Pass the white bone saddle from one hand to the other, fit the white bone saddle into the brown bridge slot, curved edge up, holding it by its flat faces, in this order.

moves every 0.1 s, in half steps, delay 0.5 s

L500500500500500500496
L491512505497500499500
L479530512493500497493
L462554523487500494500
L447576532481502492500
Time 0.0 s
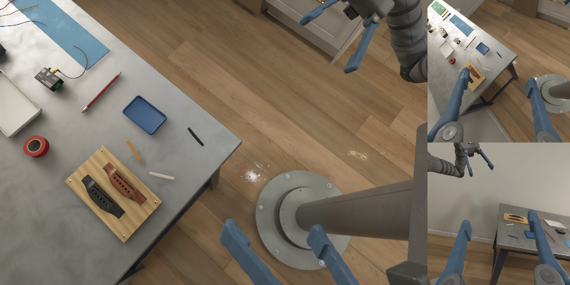C573 R557614338436507424427465559124e652669363 L519593249471573562591540496124e526605151

L435592539478502490495
L430604542475502489492
L426610544472500489500e473518551
L424612545472500489497
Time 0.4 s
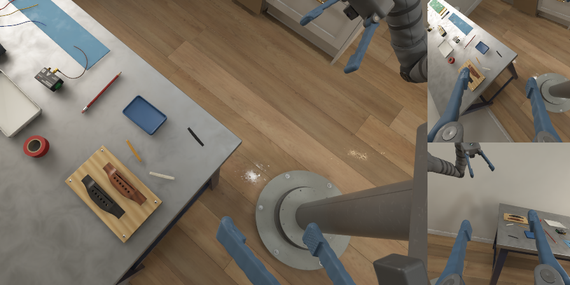C573 R557614338436507424427465559124e652669363 L517596250471575560592539495123e525605151

L423612546473500490500
L422610545473500490496
L422610545473500490500
L422610545473500490496
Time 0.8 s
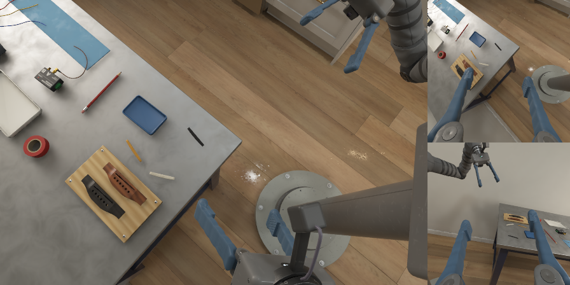C573 R557614338436507424427465559124e652669363 L507610256477583551594533489109e523607155

L423612546473502490500
L423610546473502490497e473510591
L423610546473502490500e475510599
L424610545473500490496
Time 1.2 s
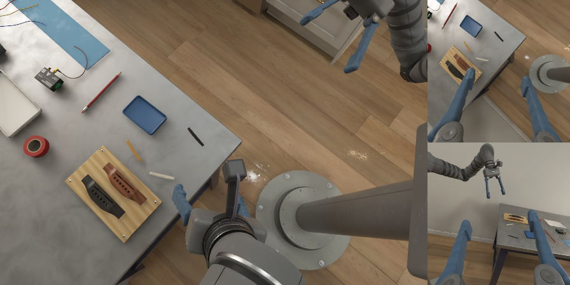C573 R557614338436507424427465559124e652669363 L495628263483591538596524485102e518609165

L425604542473500490500
L429598540474500492496
L437586535477500493500
L445576533483502494497e494486595
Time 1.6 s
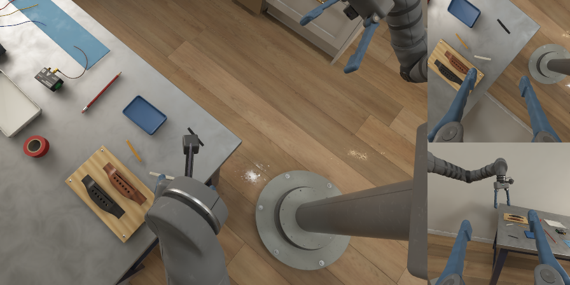C573 R557614338436507424427465559124e652669363 L482646270490597524597515481095e513610177

L455560527486502497500e497484581
L464548522489500497500
L474532515
L485518509496500500500
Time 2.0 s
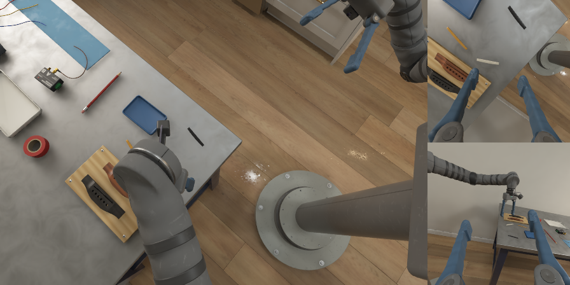C573 R557614338436507424427465559124e652669363 L471662277497599510598505479087e510611195

hold
hold
L500500500
hold
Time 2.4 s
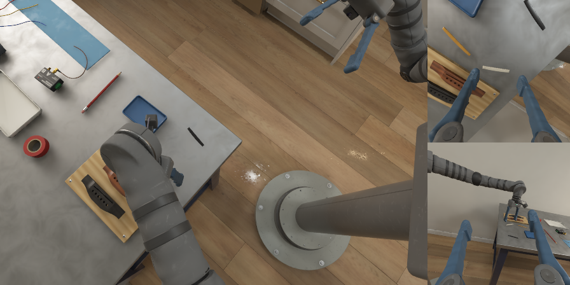C573 R557614338436507424427465559124e652669363 L464672281500600501597500478084e509609209

L500504500
L500520500
L500536500
L500544500
L500540500
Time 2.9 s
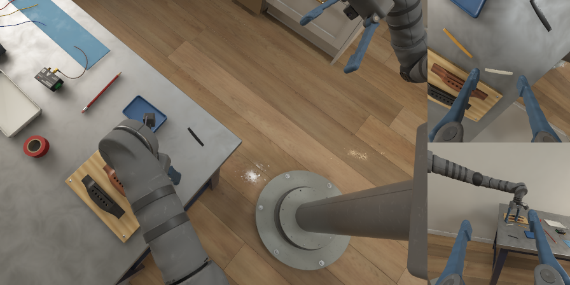C573 R557614338436507424427465559124e652669363 L463674282500600500597500478084e509608213

L500528500
L503516501
L511506498
L523504496
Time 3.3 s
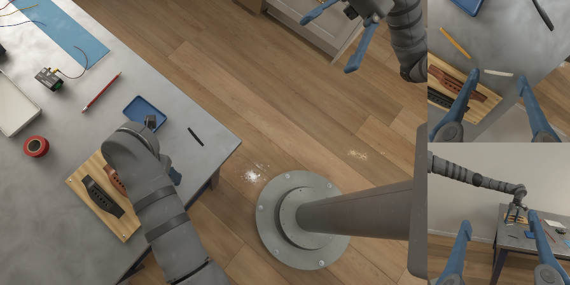C573 R557614338436507424427465559124e652669363 L463677282500600500597500478084e510610213

L539504491
L551504488
L562504484
L570506481
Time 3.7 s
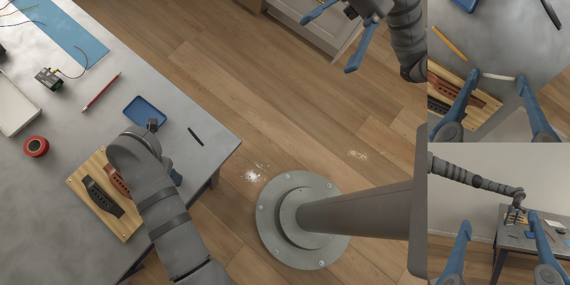C573 R557614338436507424427465559124e652669363 L463681282500600500597500478084e510613213

L575506481
L575508481500500496500e507522456
L570506481
L564506483
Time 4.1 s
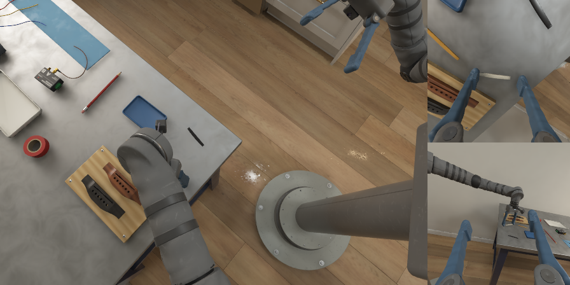C573 R557614338436507424427465559124e652669363 L468681281499600500597501478085e510613209

L556506485
L548508487
L539506491
L529508494
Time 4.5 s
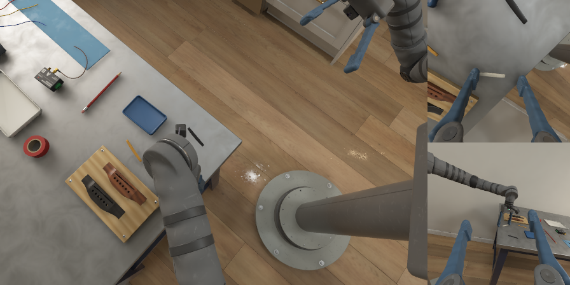C573 R557614338436507424427465559124e652669363 L479681278498600501597502478085e511615201

L520508495
hold
hold
hold
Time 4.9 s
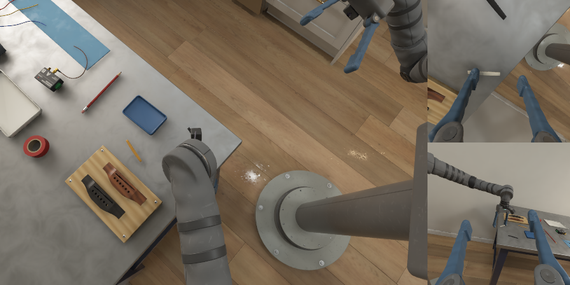C573 R557614338436507424427465559124e652669363 L488681276498600501597502478085e512617195

hold
L511506498
L520506498
L532506495
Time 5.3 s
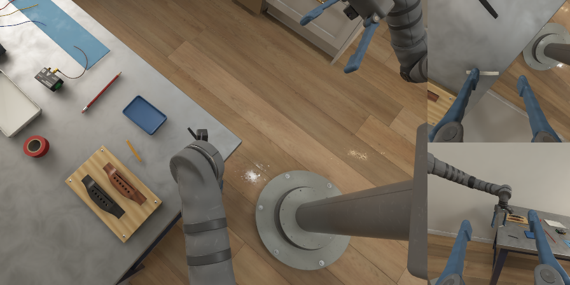C573 R557614338436507424427465559124e652669363 L490681276498600501597502478085e512618194

L541508494
L541508494
L539508495
L533506497e500498496
L528506497e498492497
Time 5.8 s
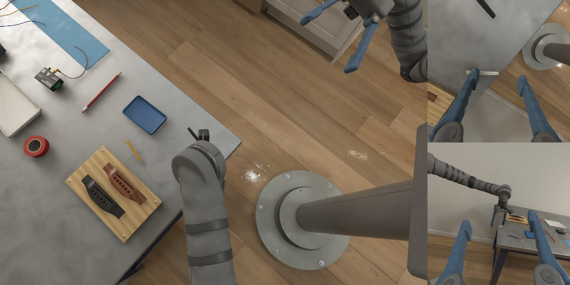C573 R557614338436507424427465559124e652669363 L492681275498600501597502478085e512618194

hold
hold
hold
hold
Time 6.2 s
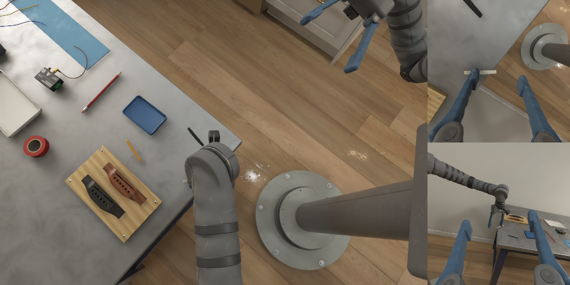C573 R557614338436507424427465559124e652669363 L498681275498600501597502478085e512619192

L503500498
L503492498
L502482499
L497474499499498498460
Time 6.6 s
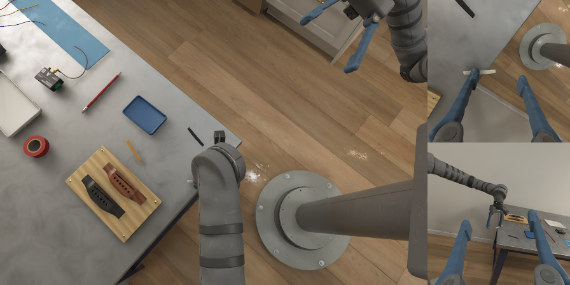C573 R557614338436507424427465559124e652669363 L500681275498600501597502478085e512617191

L483476506499492498460
L468486510500486500460
L450494514500478500500
L440498517500472500460
L439500518500472500478
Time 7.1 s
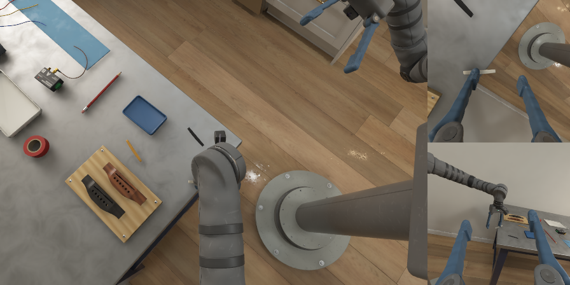C573 R557614338436507424427465559124e652669363 L501680274500600500597501478084e512617191

L445506517500474500500
L460514510501482502500
L475524505
L489524502
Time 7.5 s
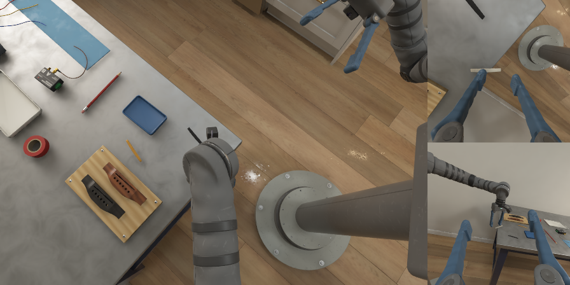C573 R557614338436507424427465559124e652669363 L497677275500600500599500484046e511615193

L497520502
L498512501498502501500
L500506500500508500500
L500506500500514500500
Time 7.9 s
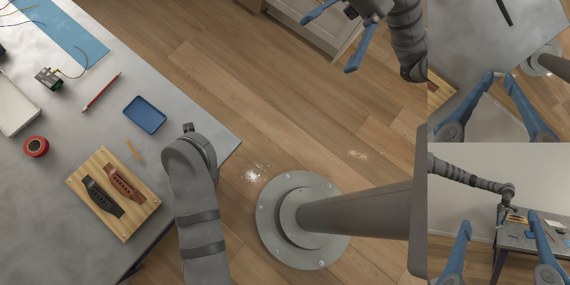C573 R557614338436507424427465559124e652669363 L488678278501600500600499498024e511615198

L502506499500522500500
L502506499500528500500
L502506499500532500500
L501506497500532500500
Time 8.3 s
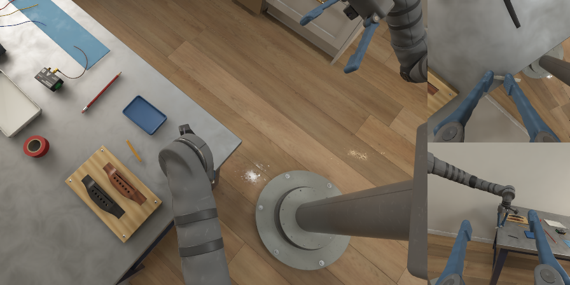C573 R557614338436507424427465559124e652669363 L487681278500600500600500500024e511616198

L501506497500532500500e499500498
L501506497500530500500
L501506497500526500500
L501506497500522500500
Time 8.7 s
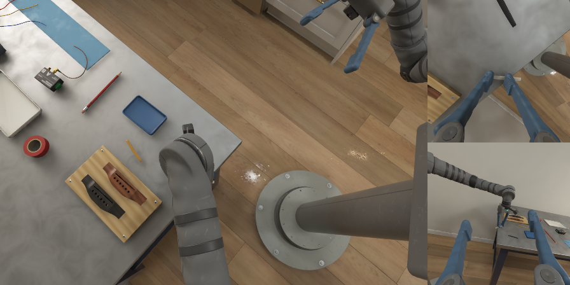C573 R557614338436507424427465559124e652669363 L486681278500600500600500490023e511615198

L501506497499520498500
L501506497497516499500
L501506497498512501500
hold
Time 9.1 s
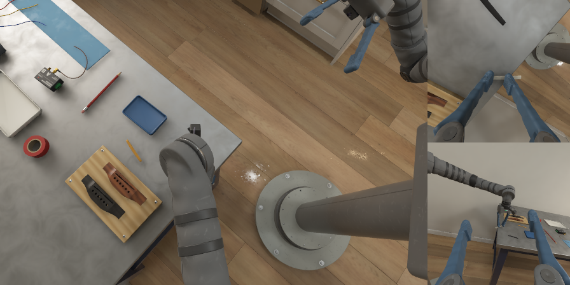C573 R557614338436507424427465559124e652669363 L487681278500600500596500473023e510614198

L502506499500504500500
hold
hold
hold
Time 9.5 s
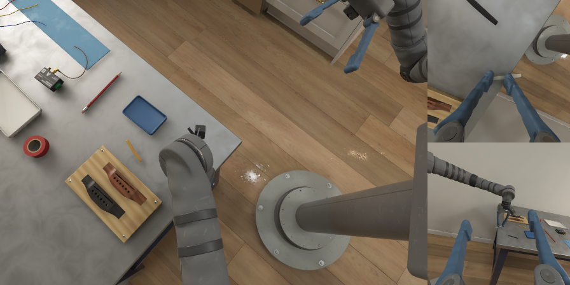C573 R557614338436507424427465559124e652669363 L487681278500600500593500463023e510613198

R491506489496500493493 L501488497
R478510476489498486485 L501468497
R464518459483498475500 L495442499503494498500
R454522446479496468478 L488426500507484496500
R448528436477496462500 L479432501512472493500
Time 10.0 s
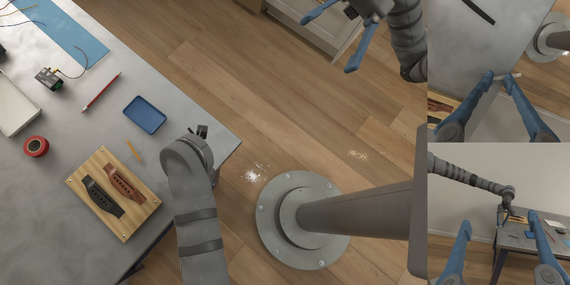C573 R557614338436507424427465559124e652669363 L487681278500600500592500460023e510613198

R445530428477496458471e448508503 L473446502515464491500
R445530423482496455500e439504506 L469460502520460490500
R446530418486496453466 L467468503522456489500
R448532417490496452500 L464472503522456489500e507526477
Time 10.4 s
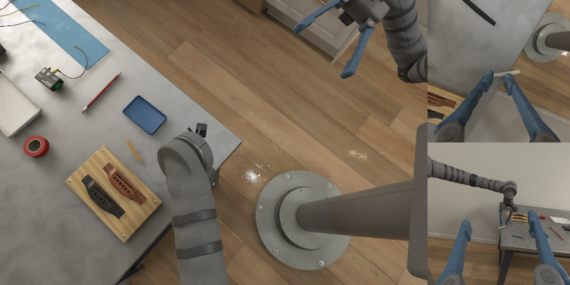C573 R554616334437508423424475560124e651670363 L486675278500600501592500461024e510611198

R451534415495498449492 L464472503522456489500e509528480
R455536413500500449500 L464474503520456490500
R459536412505502450493 L464474503520456490500
R463538415510504450500e400478520 L464474503520456490500
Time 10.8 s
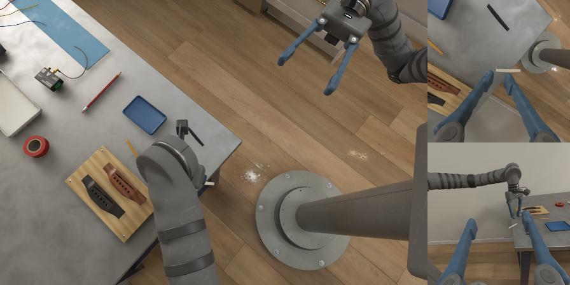C573 R545621323441513420419500559090e643671364 L482667278504599510598498479024e509608195

R465542418513506452492e394474514 L464474503522456489500
R469544421519510454500e390470510 L464474503522456489500
R470546422520512455493 L464472503522456489500
R471548429524516458500 L464472503522456489500
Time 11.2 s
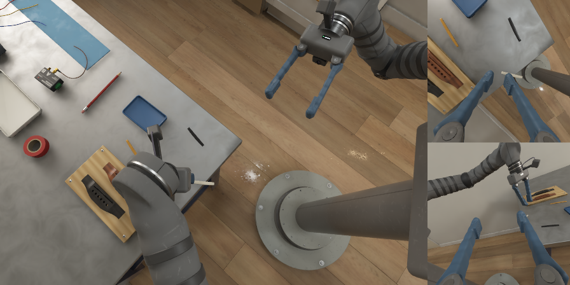C573 R537626309448525418422524557076e630670367 L477662279506597522600493503024e511612191

R472552433526520461492 L462472502522454489500
R475554438528524465500 L463474501522454489500
R475556443530526468493e393440501 L462472502520454490500
R474558448532528472500e395426507 L463474501520456490500
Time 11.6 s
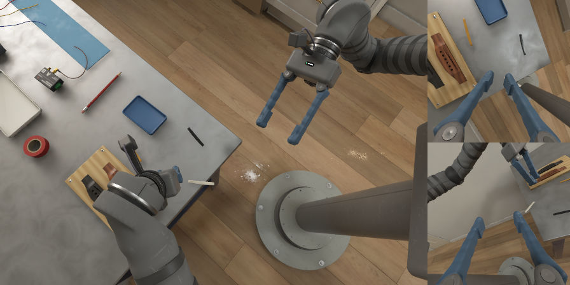C573 R532632297454542422431538561066e614666369 L472659279505594533596487524024e512616189

R472560456531530474492e394414510 L463472504521456492500
R468562463532534479500e397410503 L464474503523456491500
R467562468531536482493e396394502 L462472502522456489500
R464562475531538489500e393372501 L462472502522456489500
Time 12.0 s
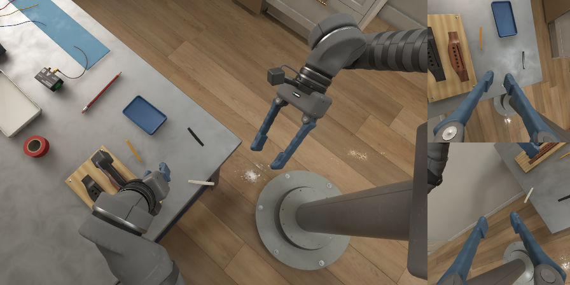C573 R527641284459564435449543574047e597660369 L465654280500589546585476547024e513619186

R461560481530540491493e394354494 L462472502520456490500
R456558489528540497500e397346480 L463472501520456490500
R453556495528542500492e404350460 L462472499520456490500
R448552503528542504500e414358442 L465474500520458490500
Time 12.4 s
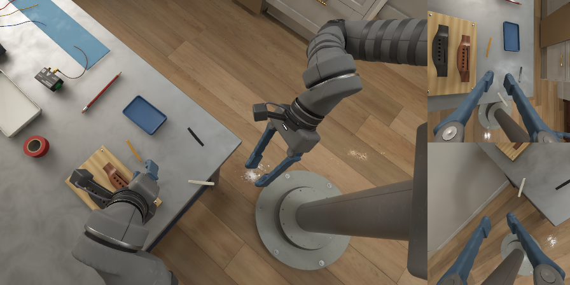C573 R522651277460579454468535588032e580648370 L459649280492583555570466563024e515623185

R446548507526542508500e424372427 L467476499518460491500
R446542511523540512500e437388421 L471478501516466492500
R445538514520538514500e449408419 L475482501515470493500
R448542515517532513500e462436425 L479486501511476496500
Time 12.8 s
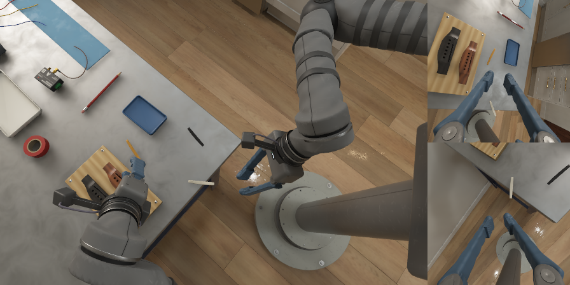C573 R516660273456587477490520597018e563627368 L453645280483578561551454573024e517627185

R454546513514526512500e472460433 L484490500508482498500
R464546510510516508500e481476449 L490494499
R475542508e488482465 L496496500502494499500
R485530507e493488481
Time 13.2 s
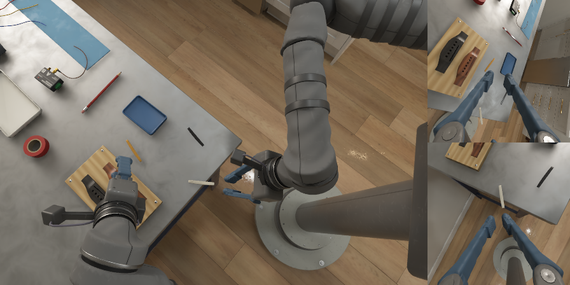C573 R509667274450587498509508599015e550606358 L448641280474573563534446577024e518630186

R492516502500502500500e497494490
hold
hold
R500500500500500500500
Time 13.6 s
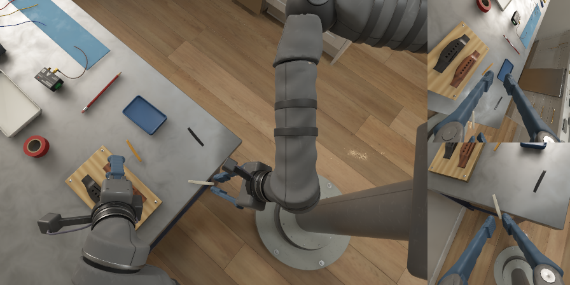C573 R500675276445582514525500597015e545597347 L445639280468570564524441577024e519632186

hold
R501508502
R501522502e498496492
R499532503e496494486
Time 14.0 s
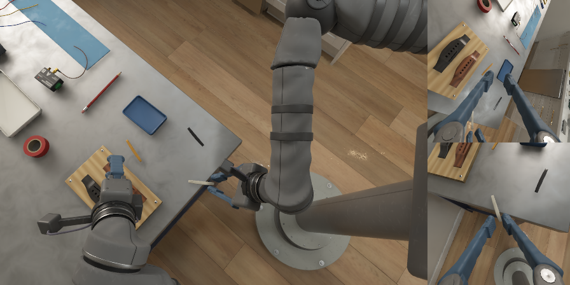C573 R499678276445582515526500596015e544596344 L445639280468570564523441577024e519632187

R492532502e495490484
R489524502e497494488
hold
hold
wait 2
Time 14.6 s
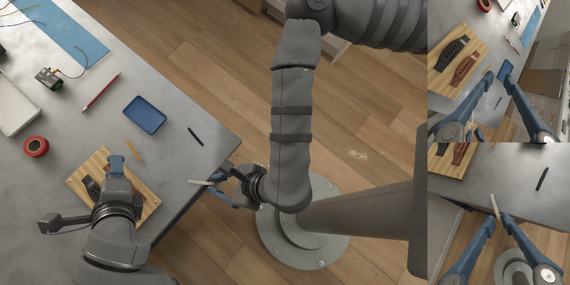C573 R499681277445582515526500596015e544596343 L445639280468570564523441577024e519632187

R500500500500500500492
hold
hold
hold
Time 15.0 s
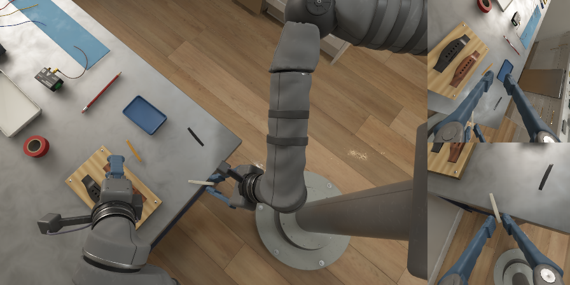C573 R498684277445582515526500596015e543595342 L445639280468570563523441577024e519632187

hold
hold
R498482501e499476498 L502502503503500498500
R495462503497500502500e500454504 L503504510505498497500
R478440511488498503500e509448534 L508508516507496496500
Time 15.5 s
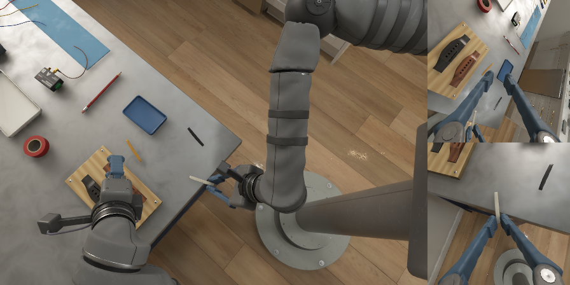C573 R498684277445582515526500596007e543595342 L445639280468570564523441577024e519632187

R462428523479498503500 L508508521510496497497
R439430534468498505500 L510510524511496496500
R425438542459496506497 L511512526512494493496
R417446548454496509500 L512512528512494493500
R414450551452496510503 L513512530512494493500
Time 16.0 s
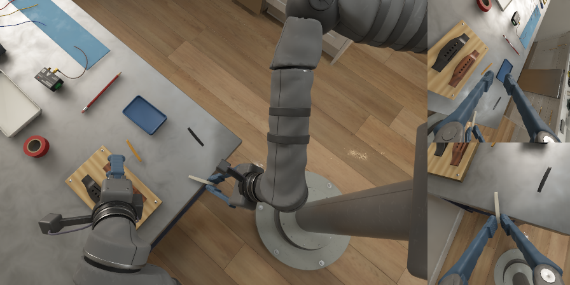C573 R497681277444582514526501596007e543592342 L446640281468570564522439576024e519633187

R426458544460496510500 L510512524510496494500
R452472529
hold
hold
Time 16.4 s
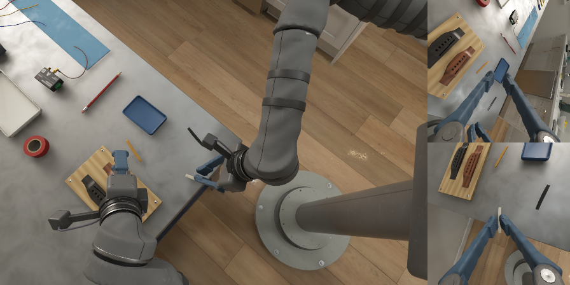C573 R488670282443582500525518595004e547588355 L447641285469567568518434573020e521636189

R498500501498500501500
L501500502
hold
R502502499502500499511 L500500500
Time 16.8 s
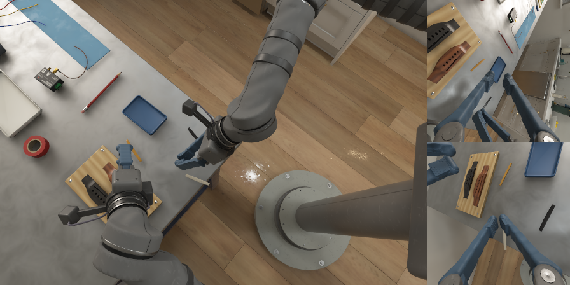C573 R477664288439578483522537590004e556594370 L449643288469564570515430570020e522639191

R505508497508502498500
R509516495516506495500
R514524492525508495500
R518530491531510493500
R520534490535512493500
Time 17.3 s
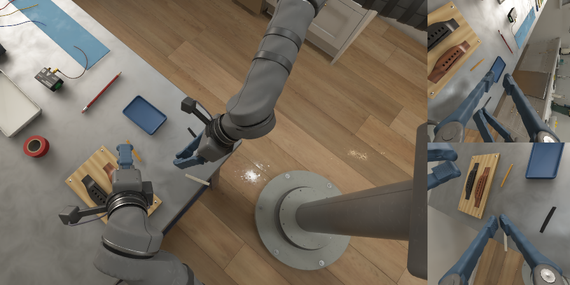C573 R477664289439577482522539590004e557595372 L449643288469564570514430570020e522640191

R523536491535512493500
R522534489533512492500
R518532491531512493500
R515534493526510494500
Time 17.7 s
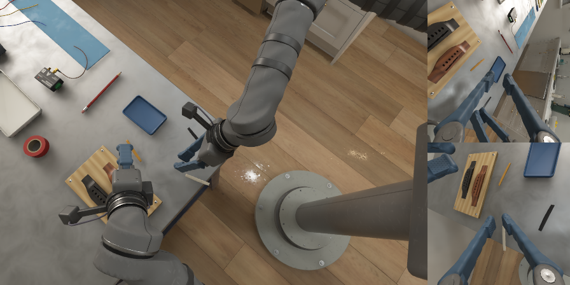C573 R478666288440579488524532591015e554594368 L449643288469564570514430570020e522640191

R513536495520508495500
R510534497512504497500
R505530497506502499500
R502524499
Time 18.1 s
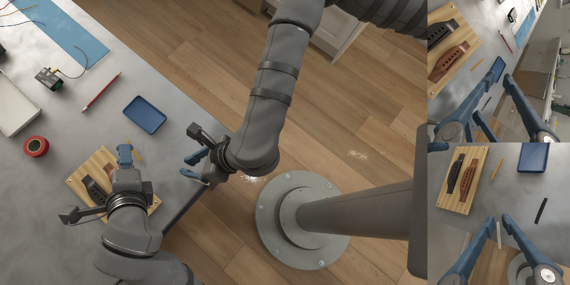C573 R481671286443582506531514594015e548590355 L449643288469564570514430570020e522640191

R502516499502500499500
R505510497
R510504497
R515504493
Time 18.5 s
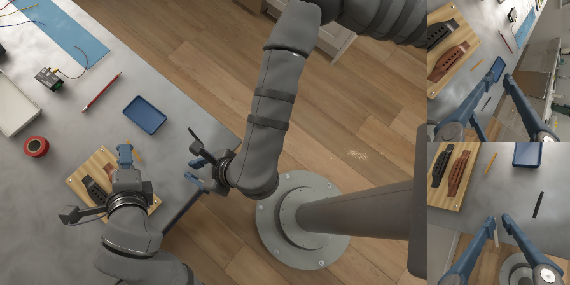C573 R483677285446582519535502594015e544590345 L449643288469564570514430570020e522640191

R517504494
R515504493e498488492
R511504496e498484489
R508504498
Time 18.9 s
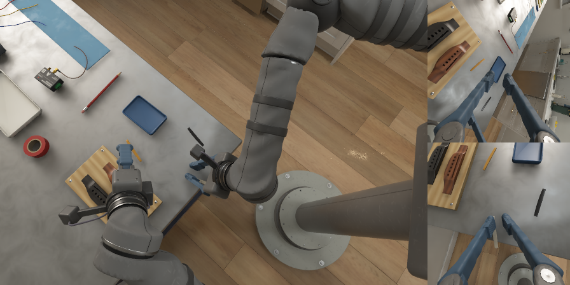C573 R484680285446582520536500593015e544591343 L449643288469564570514430570020e522640191

hold
hold
hold
R504504500
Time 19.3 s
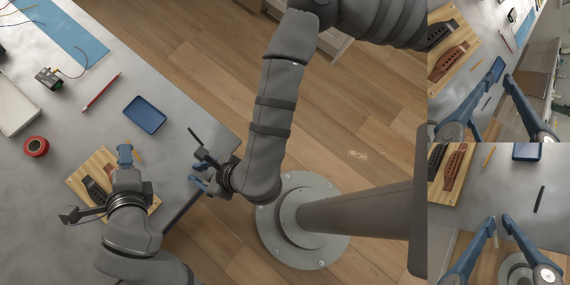C573 R486680284446582520536500593015e543591343 L449643288469564570514430570020e522640191

R506504499
hold
R506502499
R510492494502502499500
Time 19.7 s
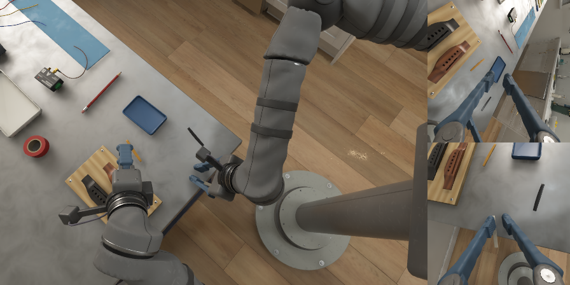C573 R487680284446582520536500593015e543589342 L449643288469564570514430570020e522640191

R518482487500504500500
R531482474500508500500
R545488462500512500500e491478454
R548496460500514500500e490472441
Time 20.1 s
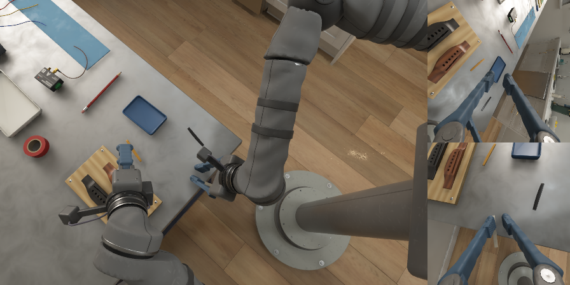C573 R487680284446582520536500593015e543589342 L449643288469564570514430570020e522640191

R541500466500512500500e493476446
R527502479
hold
hold
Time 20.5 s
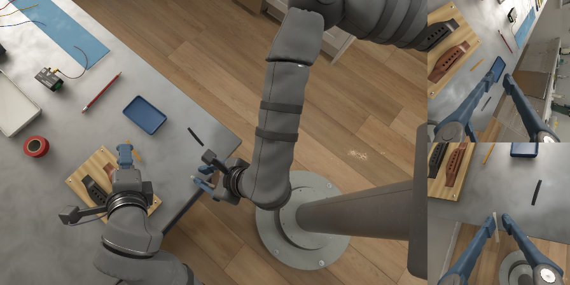C573 R491678281447582522538500592015e543587341 L449643288469564570514430570020e522640191

hold
hold
R500508500502498499500
R500518500502496499500
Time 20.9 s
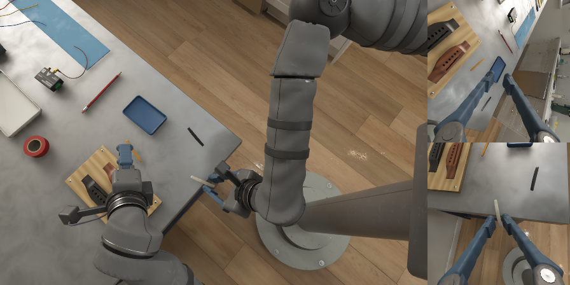C573 R497678276448582525544500590015e542584333 L449643288469564570514430570020e522640191

R500526500502494499500
R497526502
R497522502
R495518503
R497512502
